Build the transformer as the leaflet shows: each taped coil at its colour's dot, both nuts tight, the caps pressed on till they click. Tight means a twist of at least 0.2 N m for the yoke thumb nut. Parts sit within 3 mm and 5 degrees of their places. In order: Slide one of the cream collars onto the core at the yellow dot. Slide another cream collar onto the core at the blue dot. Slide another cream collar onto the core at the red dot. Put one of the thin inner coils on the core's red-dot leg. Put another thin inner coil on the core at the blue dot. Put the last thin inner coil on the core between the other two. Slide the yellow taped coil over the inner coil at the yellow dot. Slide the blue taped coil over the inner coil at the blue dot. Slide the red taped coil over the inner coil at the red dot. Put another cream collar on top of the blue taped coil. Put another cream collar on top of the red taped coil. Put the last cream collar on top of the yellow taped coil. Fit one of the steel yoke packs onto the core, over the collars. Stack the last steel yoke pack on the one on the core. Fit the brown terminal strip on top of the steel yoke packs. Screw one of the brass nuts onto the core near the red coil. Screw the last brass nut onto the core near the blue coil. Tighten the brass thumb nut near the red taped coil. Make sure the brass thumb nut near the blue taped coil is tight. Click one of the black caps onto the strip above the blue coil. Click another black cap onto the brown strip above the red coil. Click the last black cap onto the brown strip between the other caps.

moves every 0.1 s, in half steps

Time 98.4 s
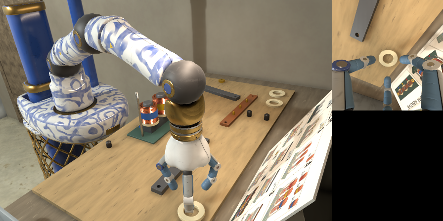C527 R500609360500600501583501444061t500462641i534519641m467519641e451536422

R502520497
hold
hold
hold
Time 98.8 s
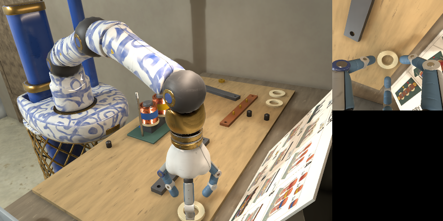C527 R500612359500600500583500444061t500462641i534519641m467519641e451537422

R500504500t500500499i500500499m500500499
R500520500t500502499i498499499m502499499
R500538500t500505498i493497498m506496498
R500538500t500501500i498499500m502499500
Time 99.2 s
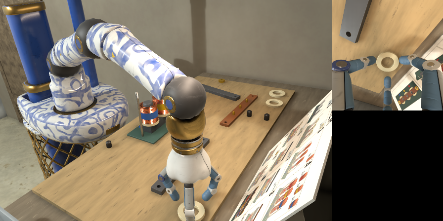C527 R500616359500600500583500444056t500464640i531518640m469518640e451538421

R500530500t500499499i501501499m499501499
R499516502m497502500
hold
R500502500i502501500
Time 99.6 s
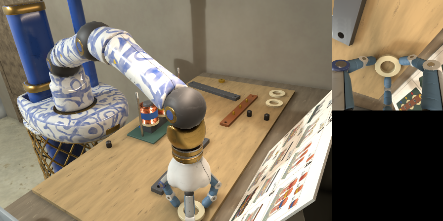C527 R500620359500600500583500444057t500463639i532519639m469518639e452539421

Rm498501500
Rt500501499i499499497m501499497
R500504500t500509494i493496494m506496494
Rt500512494i490494494m510494494
Rt500508497i497498499m502499499
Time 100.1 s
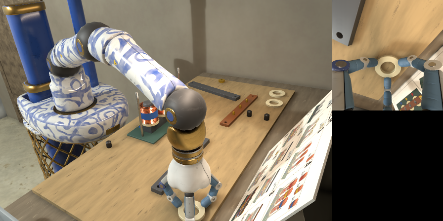C527 R500621359500600500583500444048t500469635i528517635m472516635e452540421

Rt500499502i496497499m503498500
Rm504498500
Ri496497499
Rt500501500m504499499
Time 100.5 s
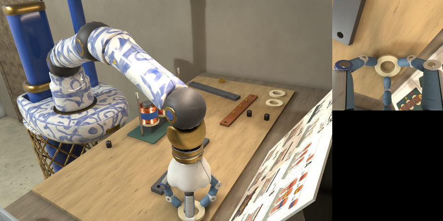C527 R500620359500600500583500444049t500466637i528516635m472515635e452539421

Rt500502500i496499499m503500499
R500502500
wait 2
R500500500
R500498500
R500494500
R500484500i497498500
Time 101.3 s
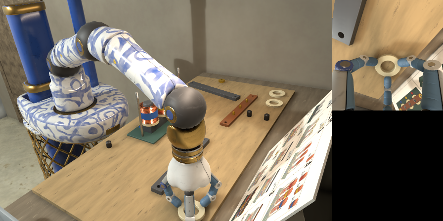C527 R500620359500600500583500444048t500467637i528516635m473516635e452539421

R499468502t500503498i495497497m505497497
R496442509t500504496i495496496m506497496
R494418520t500505496i494496496m506496496
R488408540t500506497i493496496m507496496
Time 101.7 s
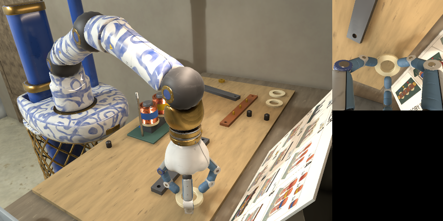C527 R500608361500600500583500444049t500467636i528516634m473516634e450532424

R482408557i492496496
R478416571t500507497i491495496m508495496
R475424579t500508497m509494496
R473436587t500509496i490494495m509494495
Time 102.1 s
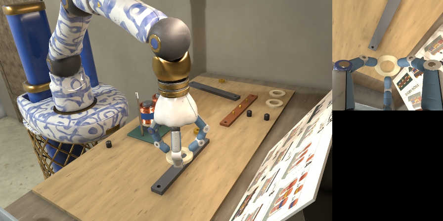C527 R496591375501600499583499444049t500467636i528516634m473516634e443512435

R471442593i489494495m510493495
R471448598502502501500
R471454600
R470460602
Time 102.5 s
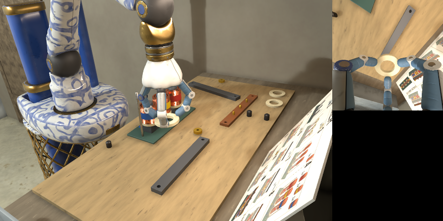C527 R490580395501600499582499443048t500467636i528516634m473516634e434496451

R469464604
R468470605
R468474605
R468478605
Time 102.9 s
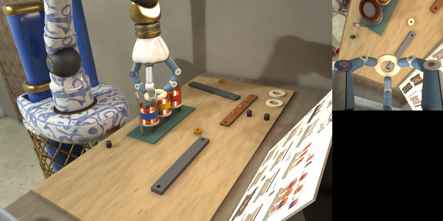C527 R483574418501600499582499443048t500467636i528516634m473516634e422487467

R468484605
R467494607
R470502602
R477514580
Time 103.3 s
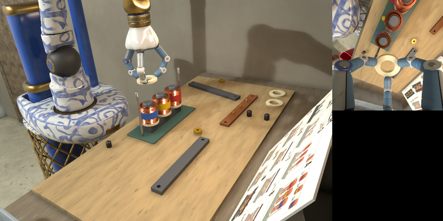C527 R476572440501600499582499443048t500467636i528516634m473516634e410483480

R484528554
R493552526
R498568511
R501572503
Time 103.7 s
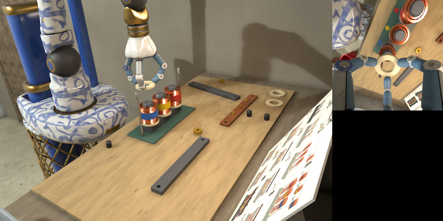C527 R474582447500600500582500443048t500467636i528516634m473515634e410483481

R500562500
R500538500
R500514500
R500502500
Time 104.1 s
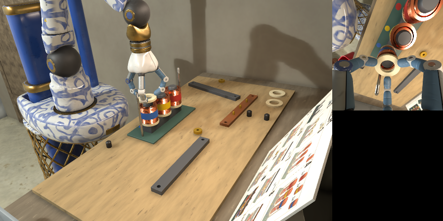C527 R474591447500600500582500443048t500467636i528516634m473515634e414484478

hold
hold
R498508499
R499516497t500510495i490492495m510494495
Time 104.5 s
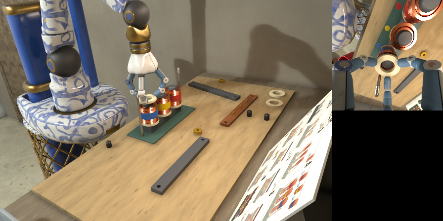C527 R474592447500600500582500443048t500467636i528516634m473515634e414484478

R499520497
R500518500
R500510500
R500504500
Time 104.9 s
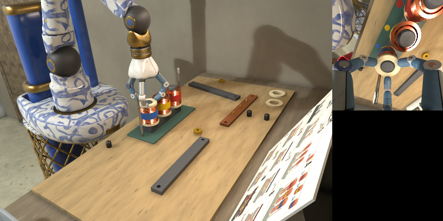C527 R474595447500600500582500443048t500467635i528516634m473516634e416484476

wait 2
Rt500507497i492494496m507495497
R500500500t500503499i497498499m502498499
Rt500499501i500500501m500500501
Ri501501502m499501502
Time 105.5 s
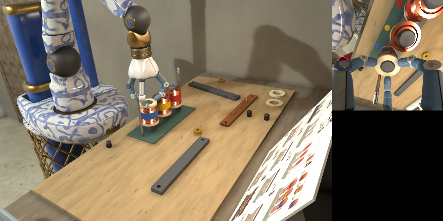C527 R474595447500600500582500443049t500466636i528516635m473516635e416484476

Rt500498503i502501503m498501503
Rt500497504i503502504m497502504
Rt500498503i503501504
Rt500499501
Rt500498501i501500501m499501501
Rt500498500m499501500
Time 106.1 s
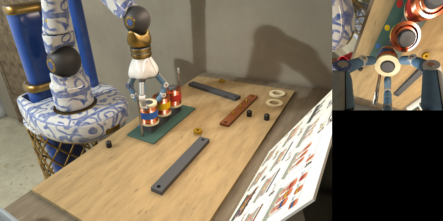C527 R474595447500600500582500443057t500463640i532518640m469518639e416484476

Rt500499500m499501500
Ri501501499
R500496500m499500500
R500480500
R504466500m499500500
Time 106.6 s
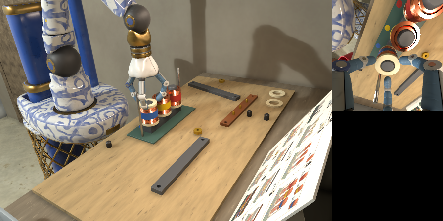C527 R474594447500600500582500443059t500462640i533519639m468519639e415484477

R519468500
R542478498500498500500
R569494499500496500500
R588506500500494500500
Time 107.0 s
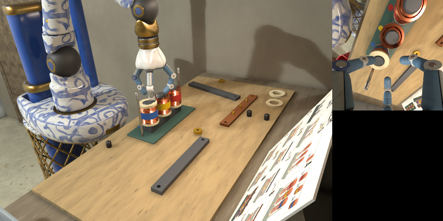C527 R483589447500600500583500444060t500462640i533519639m467519639e419485475

R600516500500494500500
R602522501500494500500
R602526501499494497500
R600528500499494497500
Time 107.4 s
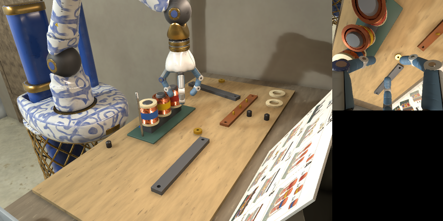C527 R504593446499600500585501448060t500462640i533519639m467519639e436492467

R600530500499492497500
R603532499499492497500
R600532500499494497500
R598532499499494497500
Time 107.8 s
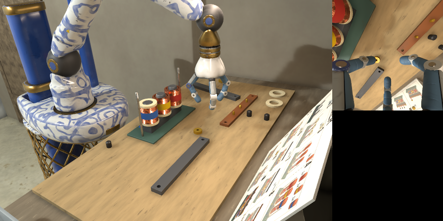C527 R525599446499600500588501452060t500462640i533519639m467519639e454504462

R600534500499494497500
R598536499499494497500
R597536501499494497500
R593534500499494497500
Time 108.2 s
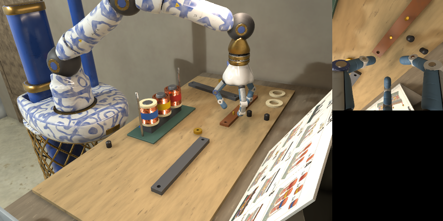C527 R546606446499600501590501456060t500462640i533519639m467519639e470522460

R574528500
R553520499499496497500
R529510500
hold
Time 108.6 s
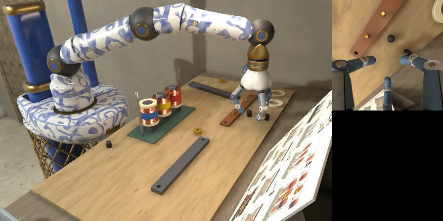C527 R558611446499600501591501458060t500462640i533519639m467519639e479539462

R500500500498500499500
hold
hold
B499503500
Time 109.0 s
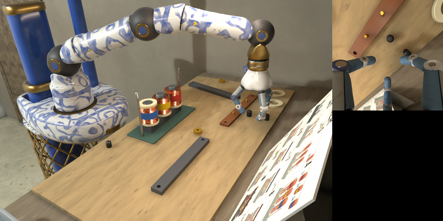C527 R558611446500600500591500458060t500462640i533519639m467519639e479539462

B498509500
B497516500
B496523500
B495528499
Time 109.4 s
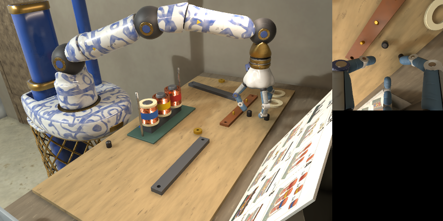C527 R562611451500600500591500458060t500462640i533519639m467519639e483539467

B494533499
B493538499
B492541500
B491543500
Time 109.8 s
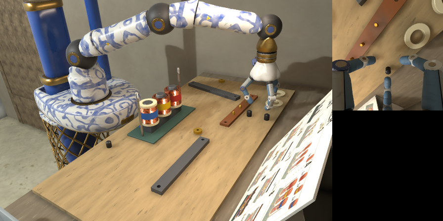C527 R570611464500600500591500458060t500462640i533519639m467519639e491539480

B491545499
B492546499
B492545500
B492544500
